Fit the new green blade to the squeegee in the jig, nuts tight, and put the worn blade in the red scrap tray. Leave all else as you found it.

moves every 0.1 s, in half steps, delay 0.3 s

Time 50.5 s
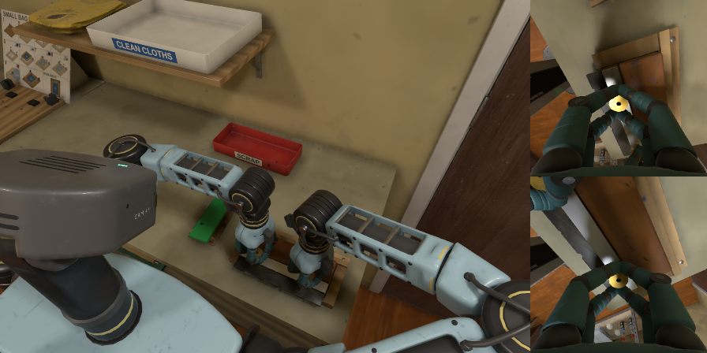C547 R520670334500600500579500562000t519496630i519507631m481504631r481494631e568596279 L490670349500600500561500579000t519505631i519495631m481494631r481505630e421624380

R498500500500342500500 L498498500500342500500
R498498500500350500500 L498498498500350500500
R498498498500390500500 L498498498500390500500
R498498498500436500500 L498498498500436500500
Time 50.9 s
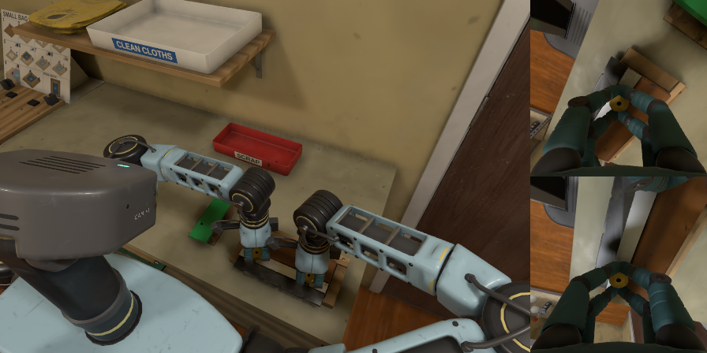C547 R520670334500600500505500600000t519496630i519507631m481504631r481494631e569596279 L490670349499600500481500598000t519505631i519495631m481496631r481503630e421625380

hold
Rt499512494i500481489m500481489r500521488
Rt499510495i500485491m500484491r500518490
hold
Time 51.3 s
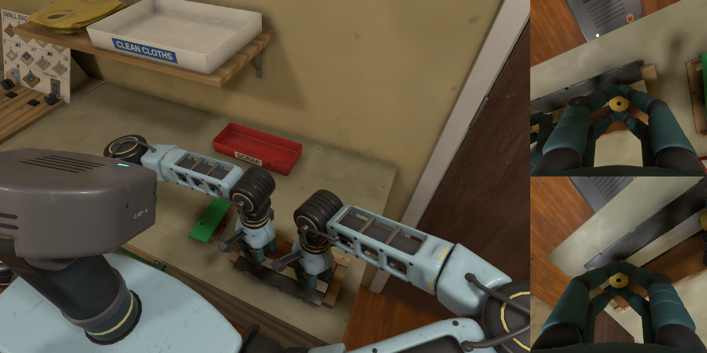C547 R520670334500600500450500587000t519496630i519507631m481504631r481494631e569596278 L490670349499600500431500572000t519505631i519495631m481496631r481503630e422625380

hold
R498496498i500484492
R498494500 L496496501t499489494i500518490m500516491r500486492
R498492500 L496492499
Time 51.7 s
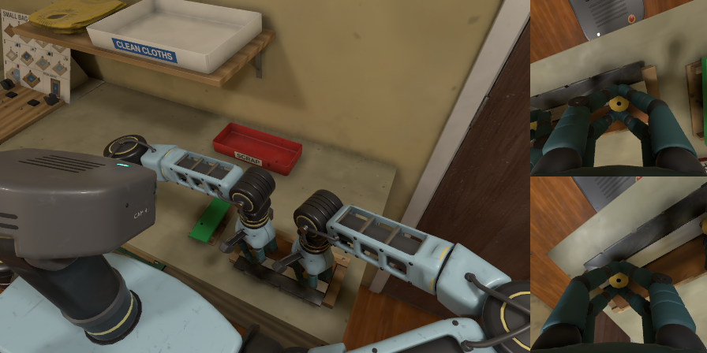C547 R520670334500600500448500586000t519496630i519507630m481505631r481494631e569596279 L490670349499600500429500571000t519505631i519495631m481496631r481503630e422625380

R498492500
R496494499 L498492498
hold
Lr500487493
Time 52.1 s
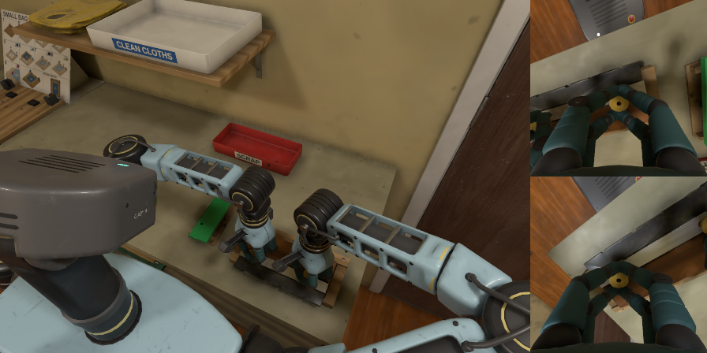C547 R520669334500600500448500586000t519496630i519507630m481505631r481494631e568596278 L490670349499600500430500571000t519505631i519495631m481496631r481503630e421624380

R498498498 Lt499488494r500486492
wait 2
R498496500 L498498500i500519490m500517491
R500494500 L498494502500502498500m500517490
R503490508 L502492510500514498500t500487494r500485492
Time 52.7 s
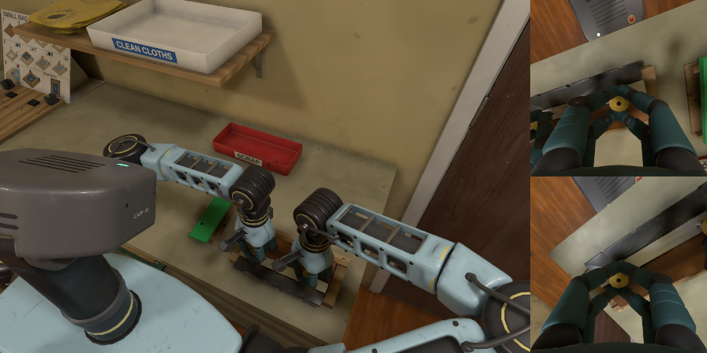C547 R520669334500600500448500586000t519496630i519507630m481505631r481494631e568596278 L490669349499600500430500571000t519505631i519495631m481496631r481503629e422624380

R511488519500502500500 L505490519500532500500i500519489m500518490
R520490535500504500500 L512490539500560500500i500520489
R530492550500506500500 L519492556502586500500t499488494i500518490m500516491r500486492
R538496563500508500500 L526496573502610500500t499487494i500520489m500518490r500484491
R545500570500510498500e494504537 L529498581502626500500t499485492i500522487m500520488r500482489
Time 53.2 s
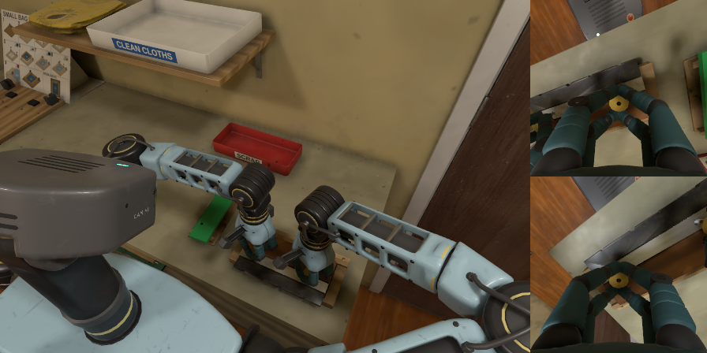C547 R520668335499600500449500586000t519496630i519507630m481505631r481494631e568595278 L491668350500600499434500575000t519505631i519495631m481496631r481503630e421624380

R548504575502512498500i500483491m500482490r500519489 L531504584502634500500t499484491i500524485m500522486r500480488
R548508575502514498500t500512494i500481490m500480489r500522488e495516543 L532508586502638500500
R546518574502518500500t500514493i500479488m500478487r500524486e495520545 L531520584502636500500
R543530568502524500500t500514492i500478487m500477486r500525485e493522548 L529530579500634500500
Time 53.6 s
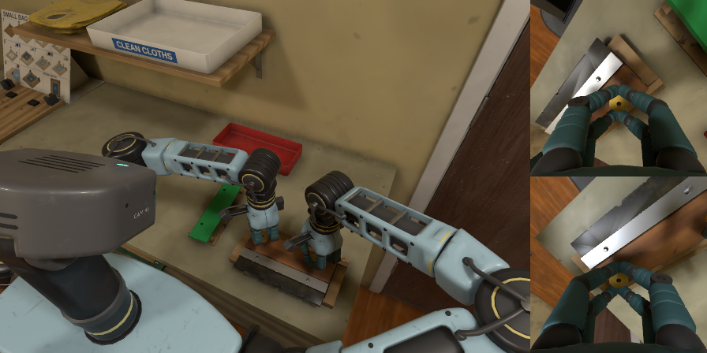C547 R526667344499600499452500588000t519496630i519507630m481505631r481494631e567595282 L495667360499600500480500598000t519505631i519495631m481496631r481503630e422623380

R538544561502528500500e491522548 L523544569500624500500
R533550554502530498500 L519552560502612500500
R525550541502526498500 L515550546502590498500
R519544529502520498500 L509544533502566498500
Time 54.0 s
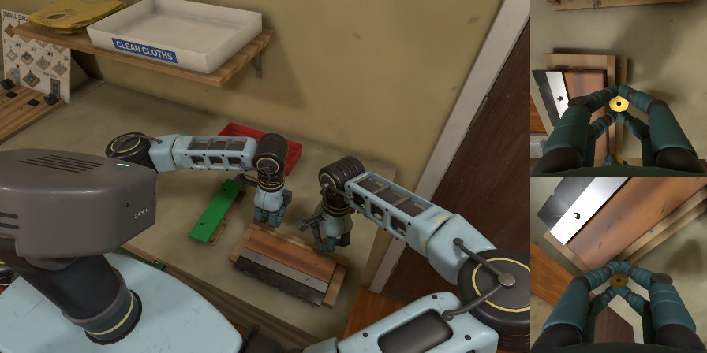C547 R533670356499600499460500592000t519497630i519507630m481504631r481494631e566597289 L500670373499600500551501586000t519505631i519495631m481496631r481503630e424623379

R511532517502512500500 L505532519502540498500
R503522508 L501524508
R498514502t499511494i500481490m500480489r500521488 L498514502502510500500
Rt500509495i500484492m500484491r500518490 L498508500
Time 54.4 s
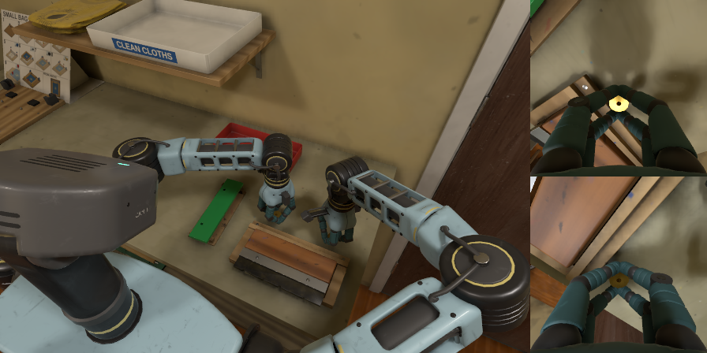C547 R538678364500600499474501597000t519497630i519507630m481504631r481494631e565600296 L503678382499600500588501548000t519505631i519495631m481496631r481503630e427625378

R498504498
hold
L498500498
hold
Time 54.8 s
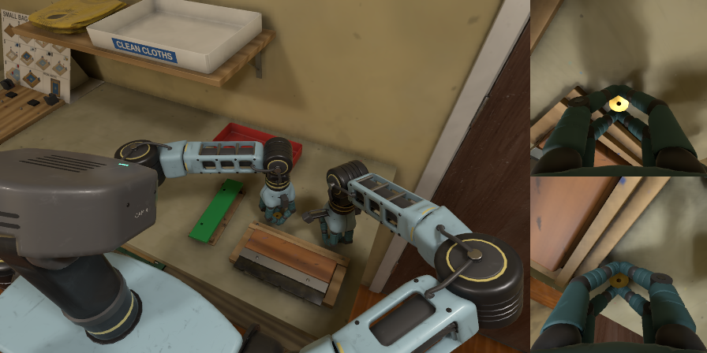C547 R539681365499600500476500597000t519497630i519507630m481505631r481494631e565601297 L503681383500600500592500540000t519505631i519495631m481496631r481503630e427626377

hold
Rt499508496i500486493m500486492r500516491 Lt500487493i500521487m500520488r500483490
Rt499499499i500495497m500496497r500505496 Lt500497497i500509494m500507495r500495496
Rt499490501i500506500m500508500r500493499 Lt500508500i500494499m500492500r500509501
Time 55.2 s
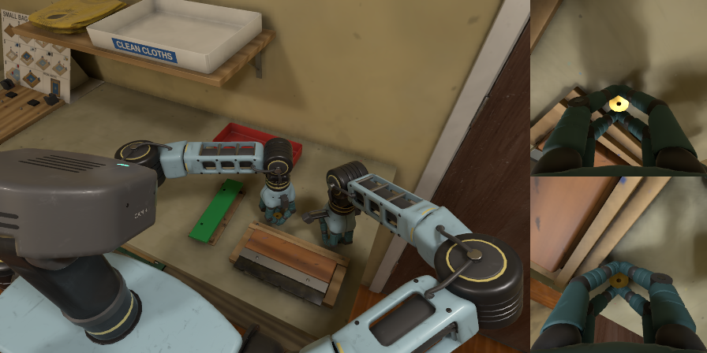C547 R539681365499600500476500597000t519497630i519507630m481505631r481494631e565601297 L503681383499600501592500539000t519505631i519495631m481496631r481503630e427627377

Rt500487501i500510501m500512501r500489500 Lt499512501i500488501m500487501r500514502
Rm500511501 Li500489501m500485501r500515502
Li500492501m500491501r500511501
Lm500497500r500504500
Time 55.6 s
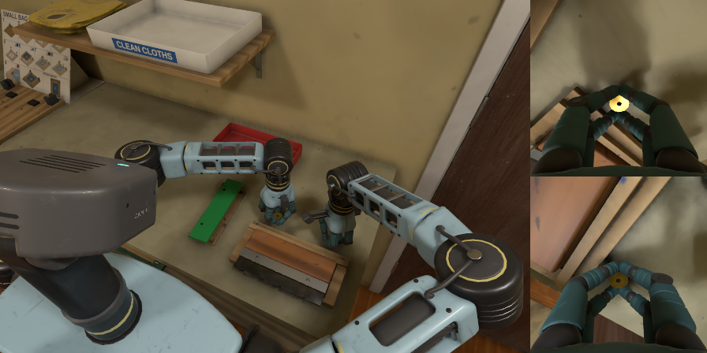C547 R539681365499600500476500597000t519493630i519508630m481506630r481492631e565601297 L503681383499600500592500539000t519507630i519494630m481496630r481503629e427627377

hold
Lr500499500
hold
R498494498t500498501 L498494498
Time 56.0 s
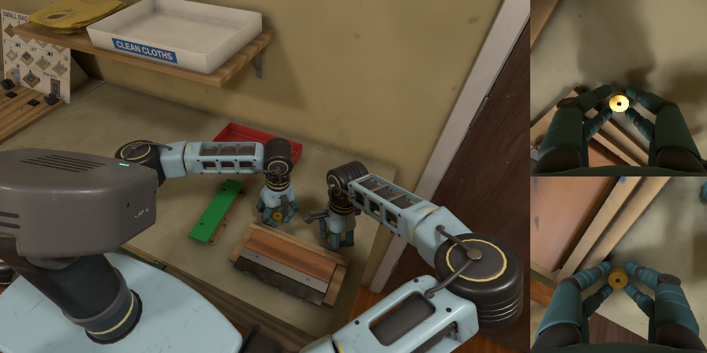C547 R539681365499600500476500597017t519484631i519517631m481517631r481483631e565601297 L503681383499600500592500539018t518517631i519483631m481483631r481518631e427627377

R498488498 L498488498
R498476498 L498476498
R497462496500502500500 L495462497500502498500
R497452492500504502500 L491452495500512498500
R496448485503508504500t500501500 L485450492497528494500
R493454471503516508500 L474454490496552490500
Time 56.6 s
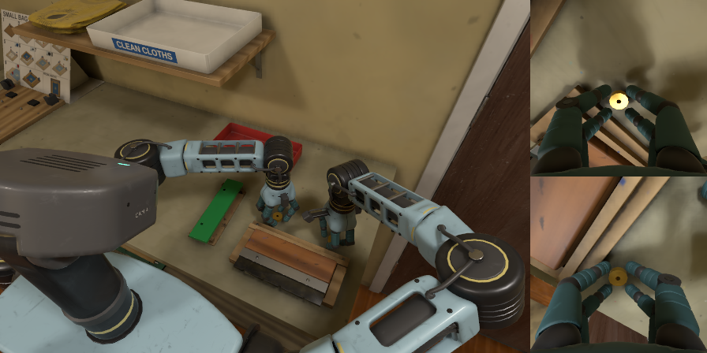C547 R539679365499600500476500597018t519482632i519517631m481517631r481483631e565601296 L503679383500600500592500539018t518517631i519483631m481483631r481517631e427626377

R493462457506524513500e517490443 L463464484496578486500
R491472443507530517500e521496428 L454474477497602482500
R490480435507534521500 L449482472501620478500
R487484431505536521500 L448486468504628475500
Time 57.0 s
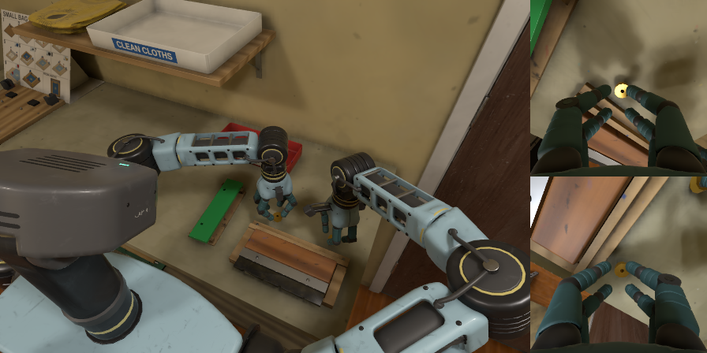C547 R539672362497600502482498598018t519483632i519517631m481517631r481483631e565598292 L501672382503600499597497523018t518517631i519483631m481483631r481517631e424623379

R489486431504538524500 L450488465508632472500
R489486431504538526500 L453488461509634470500
R489486431502538526500 L453486457513634468500
R489486433502536528500 L454486453517630465500
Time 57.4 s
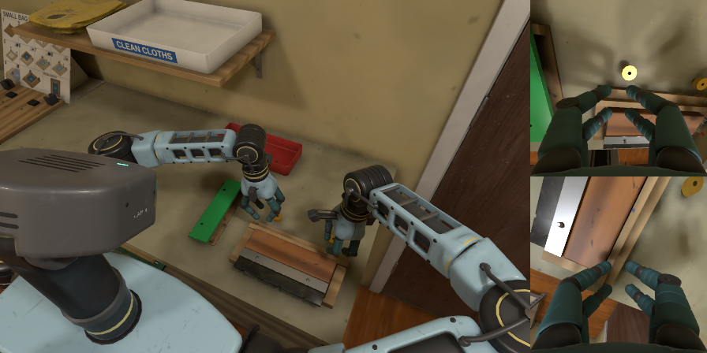C547 R537669353487599507500493600018t519483632i519517631m481517631r481483631e569599280 L494669377513599495591486461018t518517631i519483631m481483631r481517631e413624382

R488488435503534530500 L455488446520626460500
R486494437503532534500 L456492442521616454500
R482500440504530540500 L458498438520606446500
R479504445507526543500 L460504437518592445500
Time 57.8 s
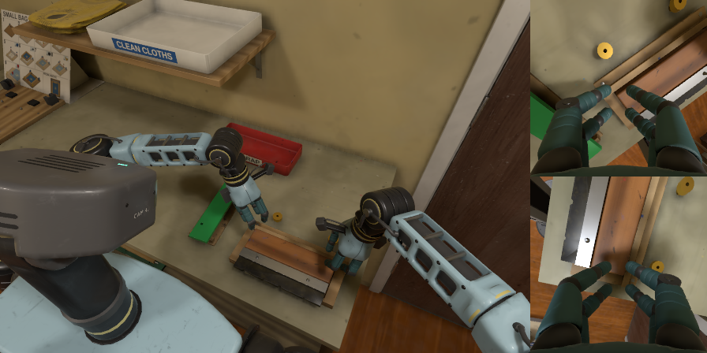C547 R536666342475596513522492597018t519483632i519517631m481517631r481483631e572606264 L488667371525596489540479411018t518517631i519483631m481483631r481517631e400627384

R478508451509520545500 L464508441515578443500
R482510460508516539500 L470510450513560451500
R485508470507510531500 L478508463508544462500
R489506481503508520500 L484506476506528475500
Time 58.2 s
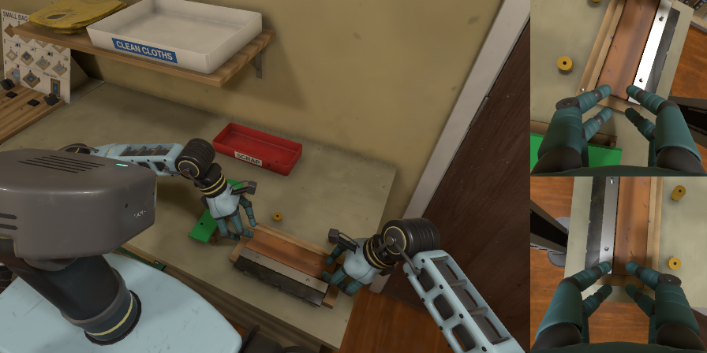C547 R533666333458588521538496592018t519483632i519517631m481517631r481483631e571620248 L482667361543588480480488403018t518517631i519483631m481483631r481517631e386632382

hold
R497502494501502504500
L497500496
hold
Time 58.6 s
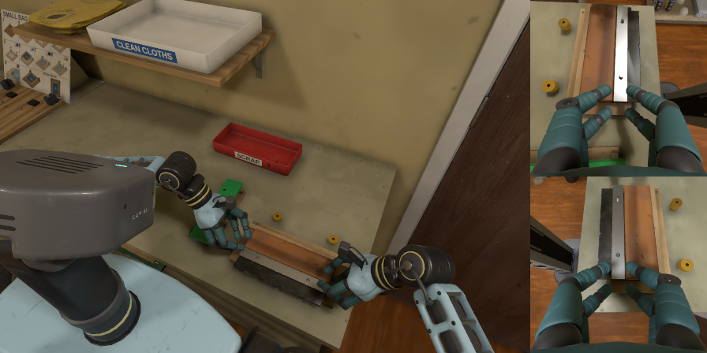C547 R531667329445579528544500590018t519483632i519517631m481517631r481483631e566632238 L479668355554580473456499410018t518517631i519483631m481483631r481517631e375637379

hold
hold
hold
R498504500t500506500i500495500m500494500r500505500 L500504498t500494500i500506500m500505500r500495500
R496510501 L499510496
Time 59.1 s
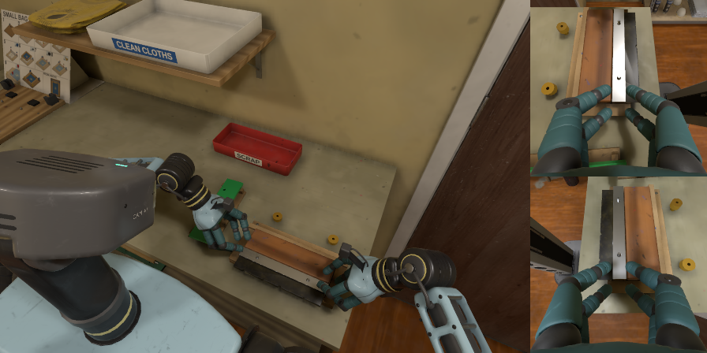C547 R531668328445579528545500589018t519483632i519517631m481517631r481483631e566634237 L479668355555579472455500411018t518517631i519483631m481483631r481517631e374638378

R494520501500498500500t500506500i500494500r500505500 L501522494500498500500t500494500i500506500m500505500r500495500
R492528501t500506500i500494500m500494500r500505500 L505528493t500494500i500506500m500505500r500495500
R490526504t500506500i500494500m500494500r500505500 L507526491t500494500i500506500m500505500r500495500
R488520504500498500500t500505500i500494500m500494500r500505500 L509520491t500494500i500506500m500505500r500495500
R489512506i500495500m500495500r500505500 L509512493i500505500m500505500r500495500
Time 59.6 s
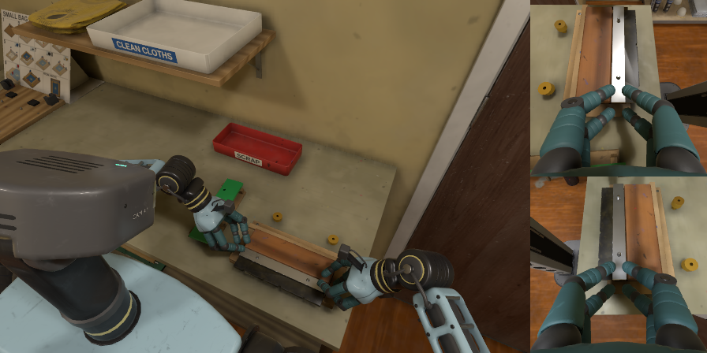C547 R531670329445579527544500590006t519490632i519512631m481512631r481488631e566634237 L479670354555579473455500410006t518511631i519488631m481488631r481512631e374638378

R486504504t500503499i500497499m500497499r500502499 L509506493t500498499i500503499m500501500r500499500
Rt500505498i500493497m500494498r500505498 L507502495t500495498i500508497m500505498r500495498
R488498502i500494497m500495498 L507500495m500505498r500495498
R490494504t500505498i500493497m500495498r500506498 L507494495
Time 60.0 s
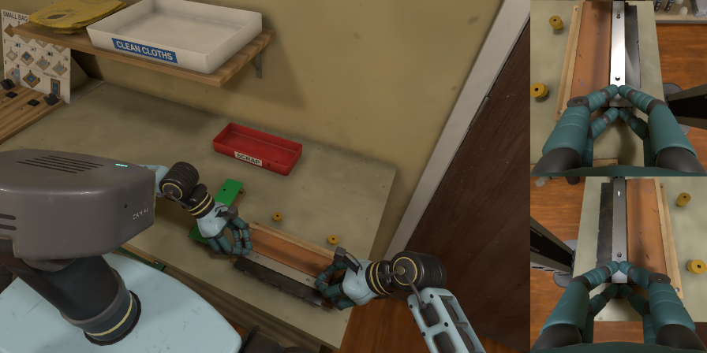C547 R529673329444579527544500590000t519494632i519507632m481506631r481492632e566633238 L481673353555579473456500410000t518506632i519493632m481493631r481507631e375640378

R490486504 L507486495i500507497
R490478502 L507476495
R490472502t500504498i500494497 L505470493
R488474500 L505472493i500506497
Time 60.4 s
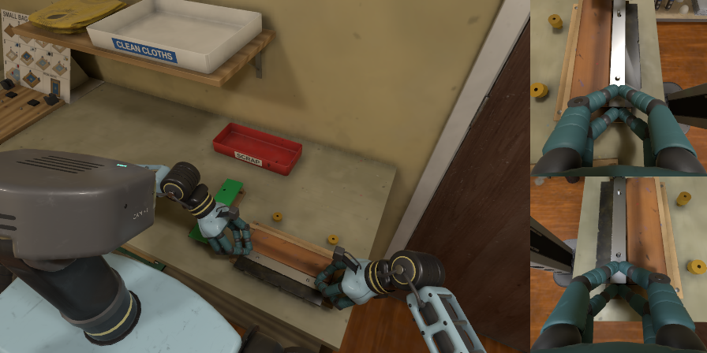C547 R529673330445579527544500590000t519495632i519507632m481505631r481492631e567632239 L481673353554580473456500410000t518505632i519493632m481493631r481506630e376640378

R488478502m500496498 L505478493t500496498
R488484502t500503498
Ri500495497r500505498 Lt500497498
R490496502 Li500506497
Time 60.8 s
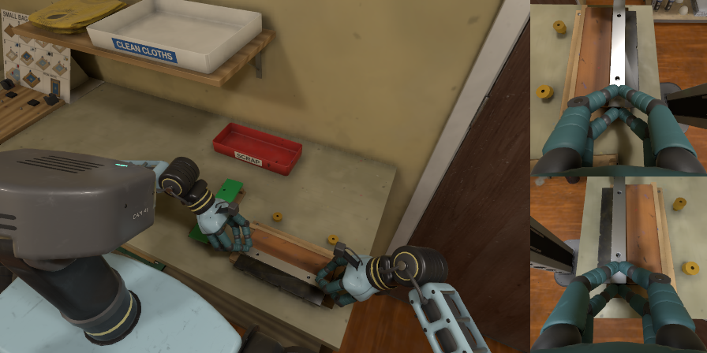C547 R529669330445579527544500590000t519495632i519507631m481505631r481492631e567632239 L481669353554580474456500410000t518505632i519493632m481493631r481506630e377639379

hold
Ri500495498 Li500505497
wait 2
R493500507t500502498i500495498 L510498500
R497502517m500496498 L514500510t500498499i500505498
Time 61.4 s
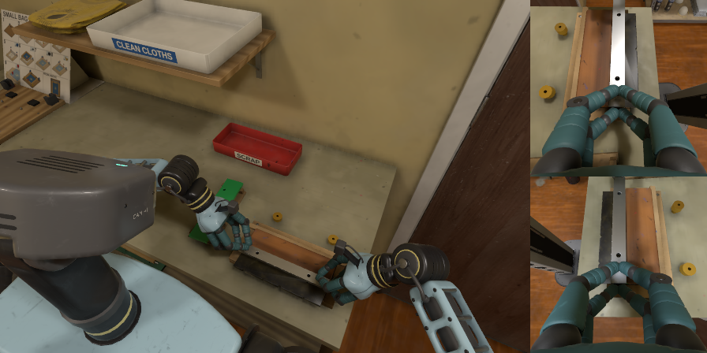C547 R529667330445579527544500590000t519495631i519507631m481505630r481492631e567632239 L481668353554580474456500410000t518506631i519493631m481493631r481506630e377638379

R505504534t500502499 L522502527
R511506547i500496498r500504498 L529504540
R516508552m500496499 L531506546r500496499
R514510550 L531508544
R508512539502502502500 L525510532i500504498
